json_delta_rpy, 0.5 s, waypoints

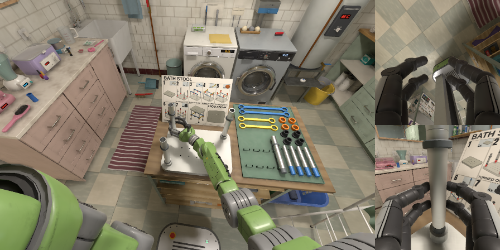R 632 167 131, 61 79 0, 79 -61 1, 21, tips 18 -17 146, 18 20 146, -18 20 145, -18 -18 146. L 162 590 156, 0 0 -100, 82 -58 0, 34, tips 18 25 147, 18 -25 147, -18 -25 147, -18 25 147. Base. Head 8 52. Camera 107 13 805, 61 8 -79, 14 -99 0

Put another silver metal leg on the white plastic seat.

{"right": {"position": {"x": 0.2, "y": -0.3, "z": -8.1}, "rotation": {"roll": 0.0, "pitch": 0.1, "yaw": 0.0}, "grip": 0.05, "thumb": {"thumb_x": 0.0, "thumb_y": 16.4, "thumb_z": -7.6}, "index": {"index_x": 0.0, "index_y": -26.3, "index_z": -11.5}, "middle": {"middle_x": 0.0, "middle_y": -25.8, "middle_z": -11.0}, "ring": {"ring_x": 0.0, "ring_y": 24.1, "ring_z": -10.1}}, "left": {"position": {"x": 0.0, "y": 0.1, "z": 0.0}, "middle": {"middle_x": 0.0, "middle_y": 0.1, "middle_z": 0.1}, "ring": {"ring_x": 0.0, "ring_y": 0.3, "ring_z": 0.1}}}
